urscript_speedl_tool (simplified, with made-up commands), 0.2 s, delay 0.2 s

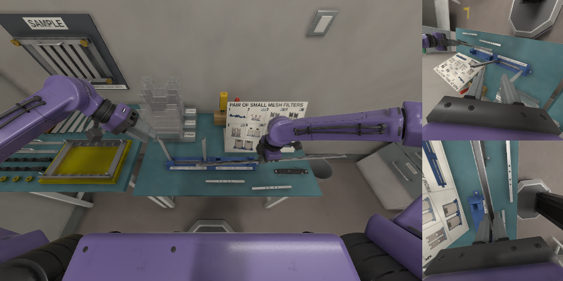R 223 553 284, 1 100 0, 6 0 -100, 10. L -214 383 289, 59 81 0, -81 59 1, 36. Base. Head 0 55. Camera 1448, 0 82 57, 100 0 0

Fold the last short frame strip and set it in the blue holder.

right: speedl(in_tool([-0.133, -0.062, -0.164, 0.00, 0.02, 0.06]), a=5)
right: rq_move(254)
left: speedl(in_tool([-0.051, 0.008, -0.043, 0.74, -0.03, -0.02]), a=5)
left: rq_move(156)
set_base([0.000, 0.000, 0.00])
set_head([0.00, 0.00])
